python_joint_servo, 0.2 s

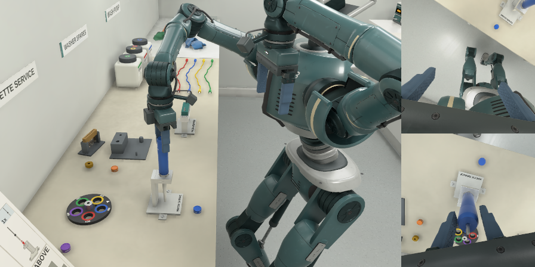R joints 116 7 -115 82 -60 74 56, 467 11 222, 0 0 -100, -17 99 0, 40. L joints 155 53 -103 124 -36 101 -108, 239 193 421, 0 0 -100, 0 -100 0, 110. Torso joints 398. Base. Camera 589 880 752, -22 -84 -49, -97 25 1
right.servo_j([2.029, 0.117, -2.006, 1.439, -1.049, 1.299, 0.978])
right.gripper.move(0.040)
left.servo_j([2.708, 0.931, -1.805, 2.168, -0.625, 1.771, -1.885])
left.gripper.move(0.110)
torso.move(0.398)
base.move(0.000, 0.000, 0.000)

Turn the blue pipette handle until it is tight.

right.servo_j([1.985, 0.135, -1.945, 1.439, -1.110, 1.342, 0.531])
